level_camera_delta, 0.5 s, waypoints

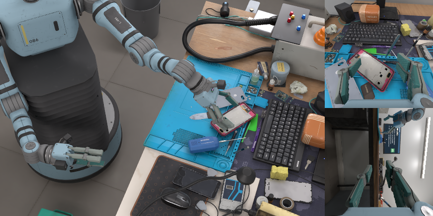R -233 1431 848, 98 -6 -17, -6 -100 2, 36. L 214 1355 976, 70 67 -25, -32 -3 -95, 90. Camera 1429, -1 80 60, 100 1 0

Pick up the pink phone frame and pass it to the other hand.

R500500500 L521543492503501497500
